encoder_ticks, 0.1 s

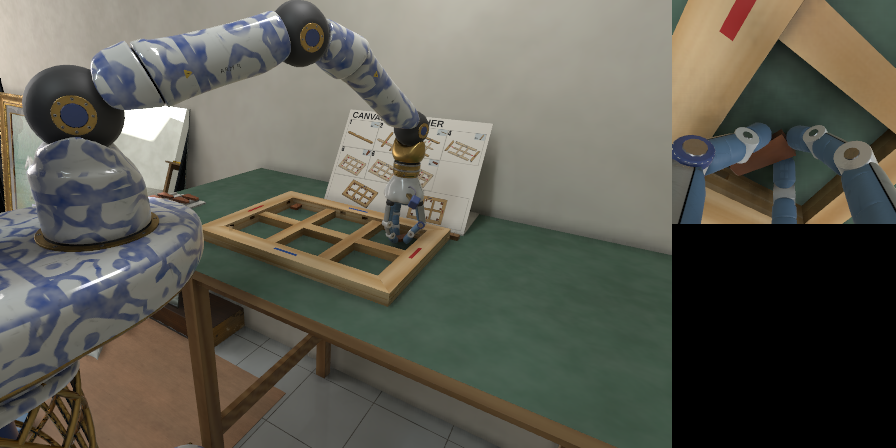R joints 29 65 8 62 -9 54 -118, 600 -252 23, -1 1 -100, -13 99 2, 18, tips 0 -20 147, 11 5 149, -16 10 149. Torso joints 590. Base. Camera -218 -581 404, 79 49 -38, 54 -84 3
2381,2789,2144,2756,1946,2663,709,18,0,-20,147,11,5,149,-16,10,149,590,0,0,2048

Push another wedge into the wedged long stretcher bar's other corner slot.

2388,2803,2152,2732,1952,2673,699,15,0,-18,147,10,5,148,-14,8,148,590,0,0,2048
